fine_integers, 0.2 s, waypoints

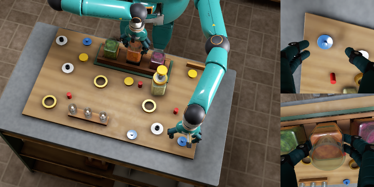R 375 20 147, -1 0 -100, 5 100 0, 56, tips 0 -37 145, 12 35 147, -12 37 147. L 686 306 73, 0 -1 -100, 18 -98 1, 72, tips 0 45 145, 12 -44 147, -12 -44 147. Base. Camera 1229 186 1479, -44 -6 -90, -25 97 6
37451,2039,14682,-826,-31265,7,5572,0,-3676,14518,1151,3545,14659,-1151,3667,14655,68593,30599,7250,31207,2777,57,7226,0,4542,14526,1151,-4392,14652,-1152,-4395,14678,0,0,0

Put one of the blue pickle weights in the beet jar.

37494,2074,13316,-645,-31268,-35,4168,0,-600,13625,1151,1077,14058,-1151,1101,14054,68450,30864,5075,31258,2665,108,4057,0,2703,14535,1152,-2622,14658,-1151,-2626,14684,-61,-2,1
